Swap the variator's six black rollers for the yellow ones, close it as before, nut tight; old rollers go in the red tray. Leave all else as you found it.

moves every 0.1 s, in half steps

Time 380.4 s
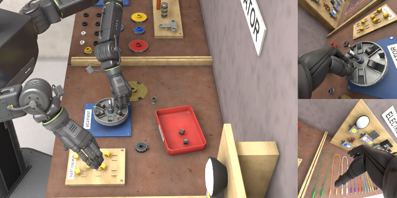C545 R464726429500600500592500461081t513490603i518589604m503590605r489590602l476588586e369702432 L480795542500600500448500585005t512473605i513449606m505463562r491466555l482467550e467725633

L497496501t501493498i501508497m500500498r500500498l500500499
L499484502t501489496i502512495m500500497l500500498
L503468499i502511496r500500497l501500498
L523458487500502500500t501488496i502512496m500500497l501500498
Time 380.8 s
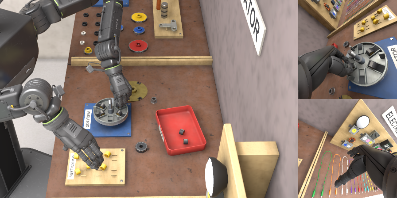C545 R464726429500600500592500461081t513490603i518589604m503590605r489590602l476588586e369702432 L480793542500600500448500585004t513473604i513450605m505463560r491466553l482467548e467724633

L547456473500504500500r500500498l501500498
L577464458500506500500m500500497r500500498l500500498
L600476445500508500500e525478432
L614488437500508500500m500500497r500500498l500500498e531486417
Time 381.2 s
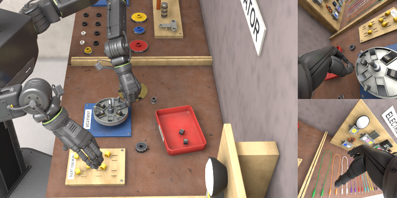C545 R464726429500600500592500461081t513490603i518589604m503590605r489590602l476588586e370702432 L488788537500600500449499586004t513473604i513450605m506463557r492466551l482467546e469720627

L620498433498510499500
L620506433498510499500m500500498r500499498l500499498
L619516435498508499500
L618528437499508497500m500499498
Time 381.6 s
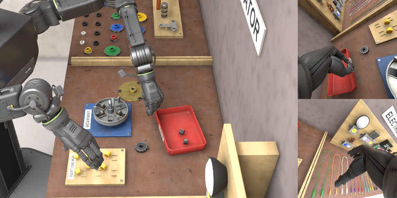C545 R464726429500600500592500461081t513490603i518589604m503590605r489590602l476588586e369701432 L510788525499600501455499589004t513473604i513450605m506463554r492466549l482467544e474722612

L616538438497508496500
L604556442497508496500r500499499l500499499
L589568453498506499500
L560574469498504499500e502574417
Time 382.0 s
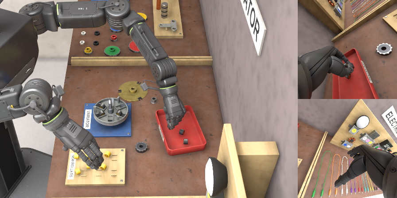C545 R464726429500600500592500461081t513490603i518589604m503590605r489590602l476588586e369701432 L528795515499600500459499591004t513473604i513450605m506462553r492465548l482466543e478735596

L532568483
L512552495
L502534501
hold
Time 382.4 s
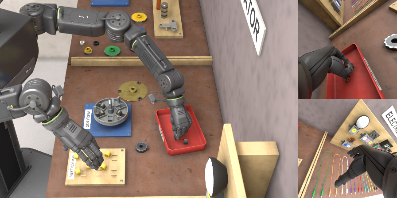C545 R464726429500600500592500461081t513490603i518589604m503590605r489590602l476588586e369701432 L532805513499600500460500592004t513473604i513450605m506462553r492465547l482465543e478742589

hold
L498502504501500498500
hold
hold
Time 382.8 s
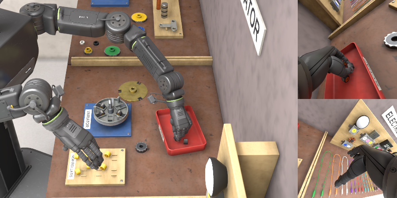C545 R464726429500600500592500461081t513490603i518589604m503590605r489590602l476588586e369701432 L532806513500600500460500592004t513473604i513450605m506462553r492465547l482465543e478742589

hold
hold
L497498501t501491497i502509497
Lt500497499i500503499
Lt500501500i500499500
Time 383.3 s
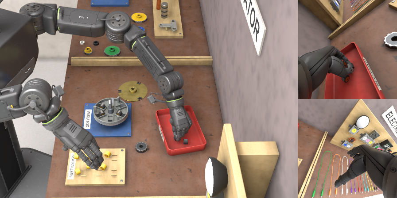C545 R464726429500600500592500461081t513490603i518589604m503590605r489590602l476588586e369701432 L532806513500600500460500592005t513473604i513449605m506462553r492465547l482465543e478742589

Lt500501500
Lt500502500i500498500
L499496502t500502500i499498500
L499482502t500503500i499497500
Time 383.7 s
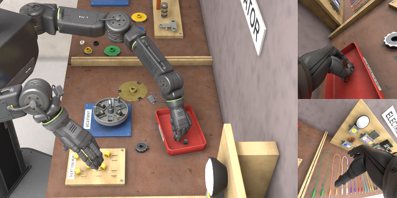C545 R464726429500600500592500461081t513490603i518589604m503590605r489590602l476588586e369701432 L532805513500600500460500592009t512476604i513447605m506462553r492465547l482465543e478742589

L498464504t500502500i500496500m500501502r500500501l500500501
L495442504i500497500m500501503r500502503l500501503
L488424505m500501506r500501505l501502505
L467410510502498496500t500501500m500501506r500501503
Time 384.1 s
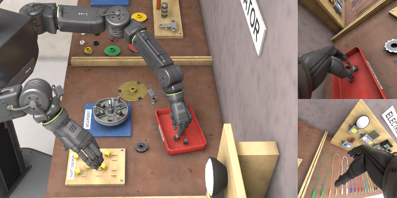C545 R464726429500600500592500461081t513490603i518589604m503590605r489590602l476588586e369701432 L532796513500600500460500592011t512477604i513443605m506463557r492466551l482467547e478738591

L440404518503496495500r500500502l500500503e494412553
L413408526505494491500m499500504r500500502l500500502
L393420533506494489500m500500502
L380434537506494489500r500500502l500500501
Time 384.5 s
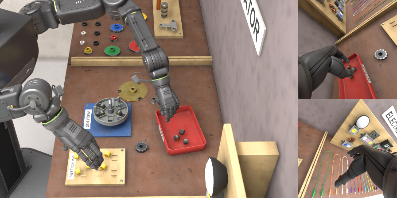C545 R464726429500600500592500461081t513490603i518589604m503590605r489590602l476588586e369702432 L519782517506600503457500590012t512478604i513443606m505464562r492466554l482467549e476723601

L373446538507494488500r500500502l500500501e466412559
L370456539507494488500e464422549
L367464540507492488500e465432540
L364474540507492488500
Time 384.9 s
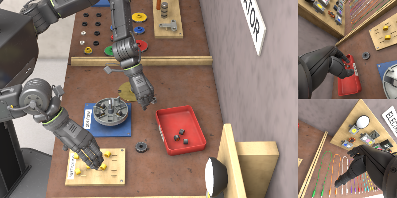C545 R464726429500600500592500461081t513490603i518589604m503590605r489590602l476588586e369702432 L498775523514599506453501588012t512478604i513443606m506464562r492466555l482467550e470709611

L363484539508492489500
L363498539509492487500
L365512539509492487500e489474494
L378534536508494489500e500486475
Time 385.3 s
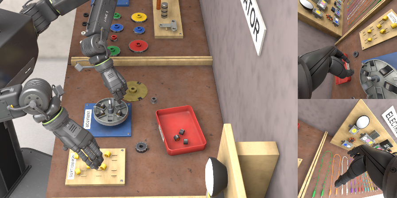C545 R464726429500600500592500461081t513490603i518589604m503590605r489590602l476588586e370702432 L477775529521597512449500586012t512478604i513443606m506464562r492466555l482467550e467703614

L394556531507494490500e512504457
L427574522e524526452
L458582511502498496500e531544455
L481578506e529550463
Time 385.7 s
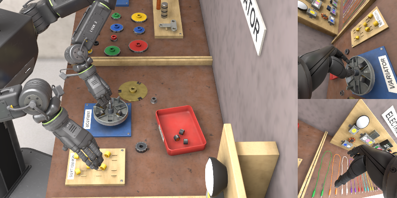C545 R464726429500600500592500461081t513490603i518589604m503590605r489590602l476588586e370701432 L465786532524596515447500585012t512478604i513443606m506464562r492466555l482467550e470706607

L491568504
L496548503
L496532503
hold
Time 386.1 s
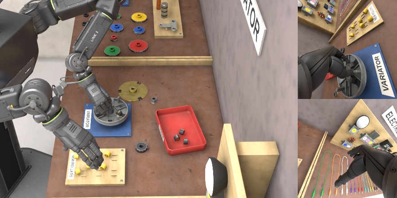C545 R464726429500600500592500461081t513490603i518589604m503590605r489590602l476588586e369701432 L465794533524596515448500585012t512478604i513443606m506464562r492466555l482467550e473712603

hold
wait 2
L499500502t500498500i500503500
L499502502t500496500i500506500
hold
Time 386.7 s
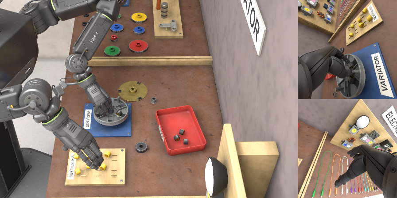C545 R464726429500600500592500461081t513490603i518589604m503590605r489590602l476588586e369701432 L465795533524596515448500585009t512476604i513446606m506464562r492466555l482467550e473713603

Lt500496500i500506500
Lt500497500i501506500
Lt501500500i500503499
Lt501496499i501506498
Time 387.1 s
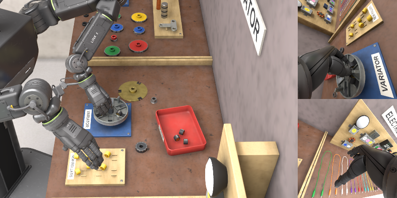C545 R464726429500600500592500461081t513490603i518589604m503590605r489590602l476588586e369701432 L465795532524596515448500585005t512474605i513449606m506464562r492466555l482467550e473713603

L501496503t501491497i502510496m500500498r500500498l501500498
L499482502t501488496i502513495m500500497
L499462502r500500497
L501436503m500500497l501500498e477452522
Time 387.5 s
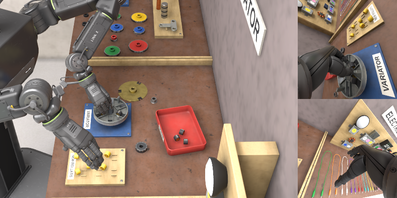C545 R464726429500600500592500461081t513490603i518589604m503590605r489590602l476588586e369701432 L465793533524596515448500585004t513473604i513451605m506464559r492466553l483467548e473712604

L508416502499502502500r500500498e468440537
L535402498498508504500i502512496m500500497r500500498l500500498
L565400494496514507500
L599418490494522511500m500500497r500500498l500500498
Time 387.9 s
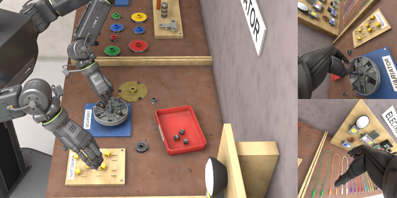C545 R464726429500600500592500461081t513490603i518589604m503590605r489590602l476588586e369701432 L469779532523596514450500587004t513473604i513451605m506464556r492466551l482467546e467703612

L624442485492528514500e490516556
L640472485491532516500r500500498l500499498e510544537
L647494484491534516500m500499499
L647514484491534516500
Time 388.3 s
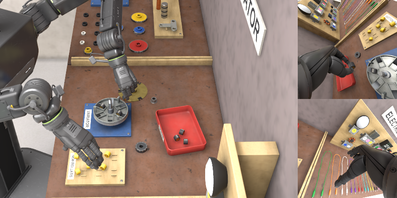C545 R464726429500600500592500461081t513490603i518589604m503590605r489590602l476588586e370702432 L490772529515599507466499594004t513473604i513451605m506463554r492466549l482466544e467707619

L647530484492532514500m500499499r499499499l500499499
L643546484494532515500
L636560485494530515500
L624578485497530514500
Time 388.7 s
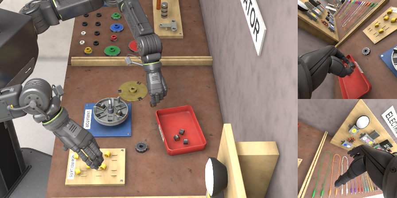C545 R464726429500600500592500461081t513490603i518589604m503590605r489590602l476588586e369702432 L514778526507600502483499599004t513473604i513451605m506462553r491466548l482465543e474722613

L610594487498526512500r500499499l500499500
L581606489497522510500
L551612494e508588418
Re504500500 L524604497498508504500e501570439
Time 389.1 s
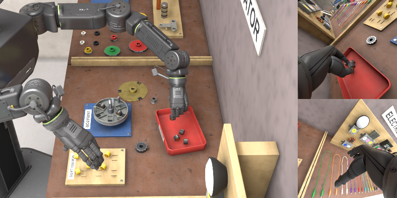C545 R464726429500600500592500461081t513490603i518589604m503590605r489590602l476588586e369701432 L530793524500600500495500600004t513473604i513451605m506462553r491465547l482465543e478738598

L507588499
L497562501
L496538500
hold
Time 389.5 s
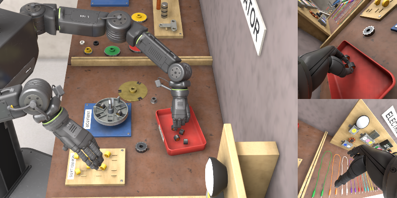C545 R464726429500600500592500461081t513490603i518589604m503590605r489590602l476588586e369702432 L531804524499600499497501600004t513473604i513451605m506462553r491465547l482465543e478745594

L497508501
hold
hold
hold
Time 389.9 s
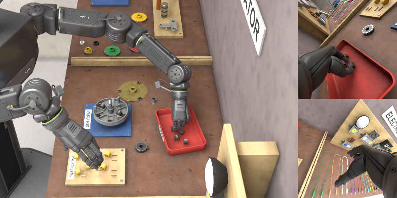C545 R464726429500600500592500461081t513490603i518589604m503590605r489590602l476588586e369702432 L531806524500600500497500600004t513473604i513451605m506462553r491465547l482465543e478746593

hold
hold
Lt500494498i501506498
L496498503t501500500i500501500
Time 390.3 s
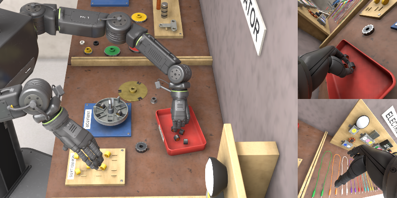C545 R464726429500600500592500461081t513490603i518589604m503590605r489590602l476588586e369702432 L531806524500600500497500600005t512474604i513451605m506462553r491465547l482465543e478746593

Lt500501500i500499500
Lt500501500i500498500
Lt500502500i500498500
L497496501t500503500i500497500
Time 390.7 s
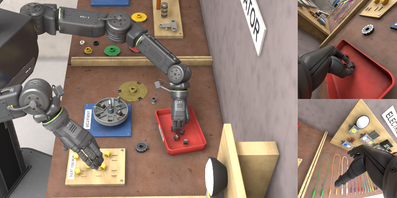C545 R464726429500600500592500461081t513490603i518589604m503590605r489590602l476588586e369702432 L531806524500600500497500600008t512476604i513448606m506462553r491465547l482465543e478746594

L497480501
L497460501t500501500i499496500m500500503r500502502l500500502
L494434503501502498500m500500504r500501505l501502504
L484414505501504498500m499500504l501503504
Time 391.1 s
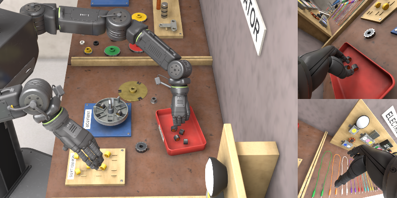C545 R464726429500600500592500461081t513490603i518589604m503590605r489590602l476588586e369702432 L531799524500600500497500600012t512478604i512444606m506463556r492466550l482466546e478743595

L457402513500510496500m499502504r500500503l500502504e500438550
L427400522500516491500m500502504r500500502l500500502e491426579
L398408529499522488500m500500504r500500502l500500502
L376422535499526486500m500499503
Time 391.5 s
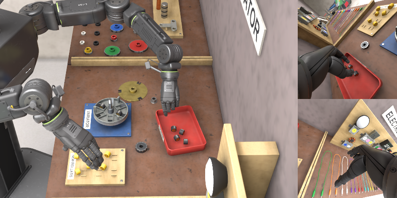C545 R464727429500600500592500461081t513490603i518589604m503590605r489590602l476588586e369702432 L520784527506600500506500600012t512478604i512443606m505464561r492466553l482467549e477732606

L366436537499530486500r500500502
L358448539499532486500l500500501e467462594
L356460538497532485500e465468586
L354470539496532486500r500500501
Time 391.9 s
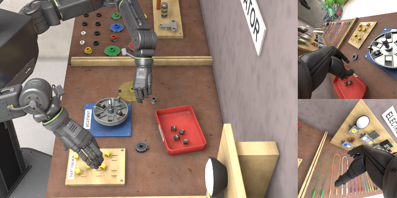C545 R464726429500600500592500461081t513490603i518589604m503590605r489590602l476588586e369702432 L498775532515599497523500597012t512478604i512443606m505463562r492466555l482467550e472725623

L351482540494534485500
L350498542494534485500l501500500
L357520541494532485500e467510562
L369544536495530488500e474516547
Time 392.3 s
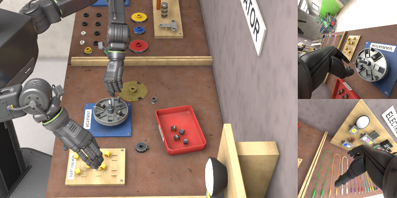C545 R464726429500600500592500461081t513490603i518589604m503590605r489590602l476588586e370702432 L475776539523597490540500592012t512478604i512443606m505463562r492466556l482467550e466724635

L402568526496522491500
L437584516497514496500
L468586508498508499500
L486578504
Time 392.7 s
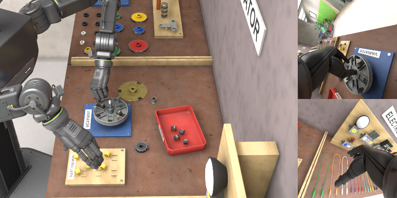C545 R464726429500600500592500461081t513490603i518589604m503590605r489590602l476588586e370702432 L465787541525596487547500588012t512478604i512443606m505463562r492466556l482467550e464729639

L494558503
L496536503
L497518501
hold
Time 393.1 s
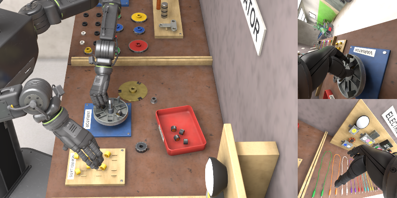C545 R464726429500600500592500461081t513490603i518589604m503590605r489590602l476588586e370702432 L465795541525596486548500588012t512478604i512443606m505463562r492466556l482467550e465732638

hold
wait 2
L499500502t500496501i501507500
hold
L499502502t500496500i501507499
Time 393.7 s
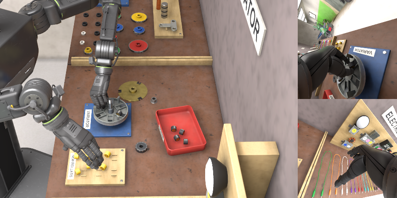C545 R464726429500600500592500461081t513490603i518589604m503590605r489590602l476588586e370702432 L465795541525596486548500588007t512475605i513448606m505463562r492466556l482467550e465732638

Lt500494500i501507500
Lt500497499i500503499
Lt501493498i501508497m500500499r500500499l500500499
Lt501489496i502512495m500500497r500500497l500500498
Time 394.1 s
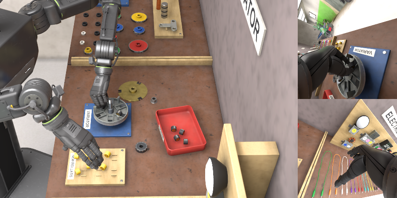C545 R464726429500600500592500461081t513490603i518589604m503590605r489590602l476588586e370702432 L465795541525596486548500588005t512474605i513450606m505463562r492466556l482467550e465732638

L499496502t501487496i502514495
L497482501i502513495m500500497r500500498l501500498
L497464501m500500497r500500498l501500498
L499438502r500500498e493474505
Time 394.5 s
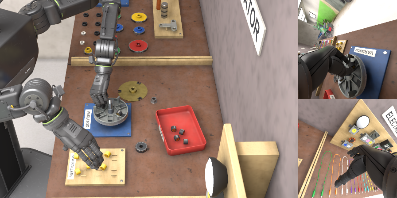C545 R464726429500600500592500461081t513490603i518589604m503590605r489590602l476588586e370702432 L465793541525596486548500588004t512473605i513451605m505463558r492466552l483467547e465732638

L504418500500498500500e491466504
L522398498501494503500t502488496m500500497r500500498l500500498e491458500
L542390493502490505500
L577402487504484509500
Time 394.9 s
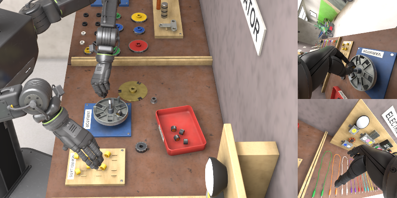C545 R464726429500600500592500461081t513490603i518589604m503590605r489590602l476588586e370702432 L467781541525596487546500589004t512473605i513451605m505463556r492466550l483467545e463726639

L604424484505478512500i502512496m500500498r500499498l500499498
L624454481506472515500e526484453
L636480480506468515500e530490444
L641506479504468514500e534500437
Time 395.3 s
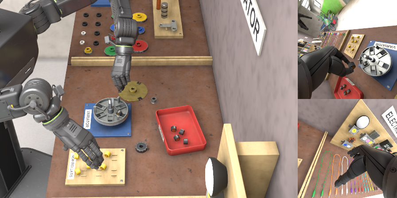C545 R464726429500600500592500461081t513490603i518589604m503590605r489590602l476588586e370702432 L486769538518598494533500595004t513473604i513451606m506463553r492466548l482466543e467722633

L641524479504468514500m500499499r500499499l500499499e535508430
L638540479504468514500
L635552482502468513500
L632562483502470513500
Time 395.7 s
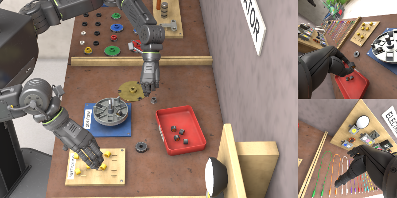C545 R464726429500600500592500461081t513490603i518589604m503590605r489590602l476588586e369702432 L509773534509600498515500599004t513473604i513451606m506462552r492465547l482465542e472725621

L627572484501470510500
L620584485501472510500
L607594487501474510500e519562397
L583602490501480507500
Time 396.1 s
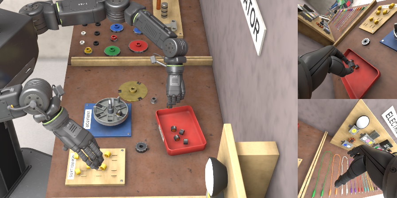C545 R464726429500600500592500461081t513490603i518589604m503590605r489590602l476588586e369702432 L527784532502600500502500600004t513473604i513451606m506462552r492465547l482465542e477734606

L556604494501486503500
L530596498
L512582502501496498500
L503560504
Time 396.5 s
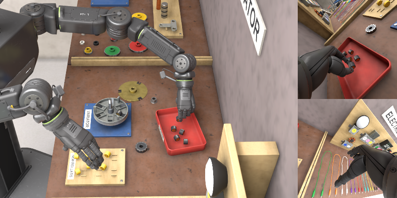C545 R464726429500600500592500461081t513490603i518589604m503590605r489590602l476588586e369702432 L536801530499600500494500600004t513473604i513451606m506462552r492465547l482465542e478744596

L499538502
hold
L497508501
hold
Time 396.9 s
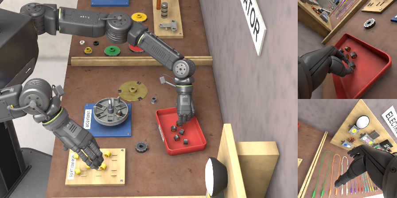C545 R464726429500600500592500461081t513490603i518589604m503590605r489590602l476588586e369702432 L536806530500600500494500600004t513473604i513451606m506462552r492465547l482465542e478746595

hold
hold
Lt501491498i502510497
L496498503t500497499i500503499
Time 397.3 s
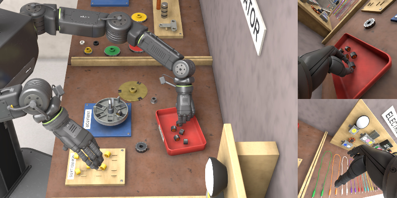C545 R464726429500600500592500461081t513490603i518589604m503590605r489590602l476588586e369702432 L536806530500600500494500600005t513474605i513451606m506462552r492465547l482465542e478747595

Lt500501500i500499500
Lt500501500
Lt500502500i500498500
L497496501t500502500i499498500
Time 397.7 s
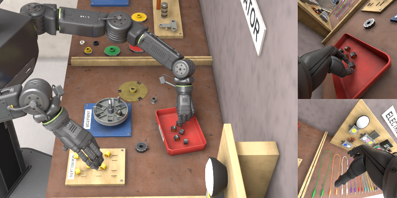C545 R464726429500600500592500461081t513490603i518589604m503590605r489590602l476588586e369702432 L536806531500600500494500600008t512476605i513448606m506462552r492465547l482465542e478746595

L497482501t500504500i499494500m500500501r500500501l500501501
L495464502t500503500m500503503l501502502
L476438503500506500500t500501500i500497500m500501506r500501505l500501504e501458528
L452422504500512500500m500502505r500501504l500501503
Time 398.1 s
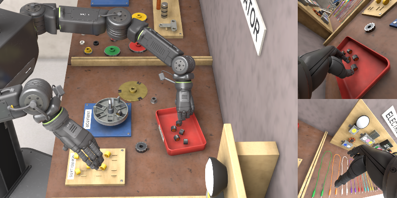C545 R464726429500600500592500461081t513490603i518589604m503590605r489590602l476588586e369702432 L535800530500600500495500600012t512478605i512443606m506464557r492466551l482467545e478744597

L420418505500522500500m500499506
L396428507499530502500r500500502l500500504
L375440508499536502500e488460573
L366454507499538502500m500500502r500500502e483462568
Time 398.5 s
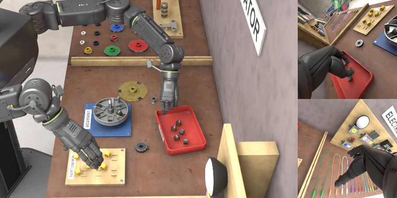C545 R464726429500600500592500461081t513490603i518589604m503590605r489590602l476588586e369701432 L519789531501600500511500599012t512478605i513443606m506463561r492466553l482467549e477735609

L361466509499538502500
L357478507501540503500r500500502
L357488507501540503500
L360500506501540503500e490496531
